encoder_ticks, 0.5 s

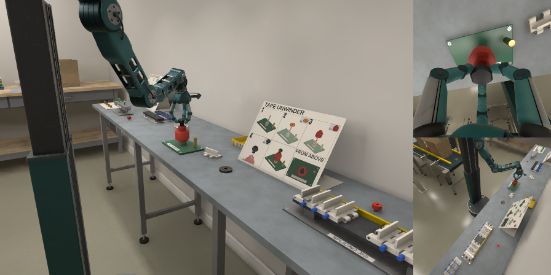R joints -45 27 83 10 -71 166, 434 375 146, 0 0 -100, -51 -86 0, 39, tips 0 -28 152, 23 13 152, -25 14 152. Torso joints 833. Base. Camera 56 -1075 517, 32 90 -30, 94 -33 0
1541,2361,2987,2163,1238,3932,39,0,-28,152,23,13,152,-25,14,152,833,0,0,2048

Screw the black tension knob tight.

1531,2360,2989,2128,1242,3980,24,0,-17,148,11,6,147,-13,6,147,833,0,0,2048
